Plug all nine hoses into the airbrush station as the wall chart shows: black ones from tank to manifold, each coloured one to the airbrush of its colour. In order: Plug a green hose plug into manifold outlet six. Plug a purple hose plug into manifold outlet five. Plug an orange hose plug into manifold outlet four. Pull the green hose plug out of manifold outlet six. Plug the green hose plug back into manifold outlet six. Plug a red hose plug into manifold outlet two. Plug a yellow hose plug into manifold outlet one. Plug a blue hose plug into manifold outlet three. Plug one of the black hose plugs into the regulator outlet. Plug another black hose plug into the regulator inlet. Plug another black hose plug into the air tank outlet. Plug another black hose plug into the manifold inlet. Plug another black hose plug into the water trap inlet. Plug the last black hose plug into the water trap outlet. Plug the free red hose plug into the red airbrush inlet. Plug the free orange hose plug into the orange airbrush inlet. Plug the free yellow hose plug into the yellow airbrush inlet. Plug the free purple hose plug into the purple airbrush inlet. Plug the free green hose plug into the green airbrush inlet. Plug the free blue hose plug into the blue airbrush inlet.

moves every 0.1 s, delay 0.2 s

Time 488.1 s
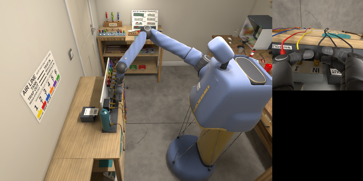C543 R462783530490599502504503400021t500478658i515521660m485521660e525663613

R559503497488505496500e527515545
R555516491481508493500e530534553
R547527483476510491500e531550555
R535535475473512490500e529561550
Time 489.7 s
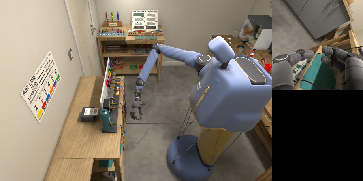C543 R503825499495551414436433463020t500478658i515520660m485521660e556727656

R498538487483517494500e517557491
R497539488484517495500e517558487
R496538488484517495500
R496538489484518496500
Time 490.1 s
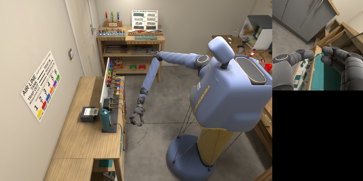C543 R501840493481532407424436494020t500478658i515520660m485521660e561748654

R496538490485519496500
R496539490485520496500e524563472
R495539490485521496500e525564466
R495538489485521497500e529566462
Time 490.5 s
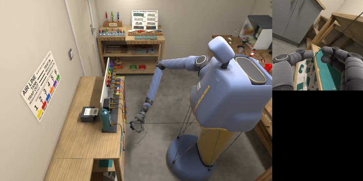C543 R498855489460514409421444526020t500478658i515520660m485521660e569772646

R495540489486523496500e534569455
R495540489486525496500e537569447
R494539489486526496500e540567439
R494539488486527495500e541564432
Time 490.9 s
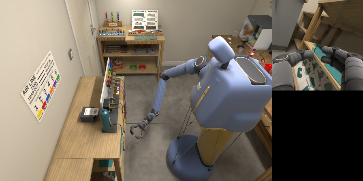C543 R495870485436500423430458558020t500478658i515520660m485521660e580797632

R493538489486528494500e540558426
R492536490487528494500
R491534491489528493500
R491531492490527493500
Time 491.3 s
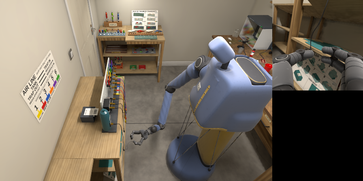C543 R490886481413493450453477585020t500478658i515520660m485521660e595822606

R491527494490525493500e523526422
R492523496491522493500e515518431
R493517497494518494500
R496511498497512496500
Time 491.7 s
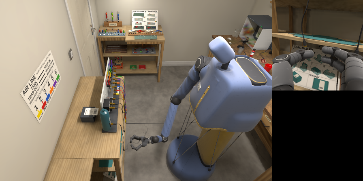C543 R486898479401497483483495598020t500478658i515520660m485521660e608836575

hold
hold
R501500500500501499500
hold
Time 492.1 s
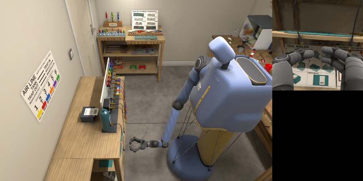C543 R484902479400501496496500600020t500478658i515520660m485521660e612839560

hold
hold
hold
hold
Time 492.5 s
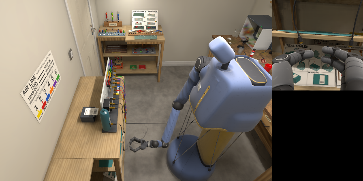C543 R484903479400502497497500600020t500478658i515520660m485521660e612839560

hold
hold
R497493490504500500500t500498500i500502500m500502500
R494488480508500500500t500497500i500503500m500503500
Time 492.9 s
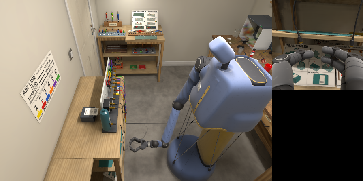C543 R484903479400502497497500600020t500478658i515520660m485521660e612839560

R492484472510500500500
R492484470512500500500e485497480
R487484470512500500500e482496479
R482486476510500500500e482495480
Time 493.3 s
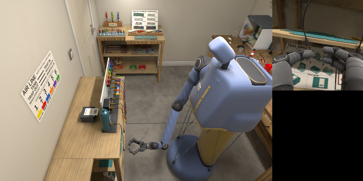C543 R482898471400502497497488599025t500475659i515523660m485523660e609839555

R479491483506500500500e484496484
R479495492e485496489
R482497497
R488498499
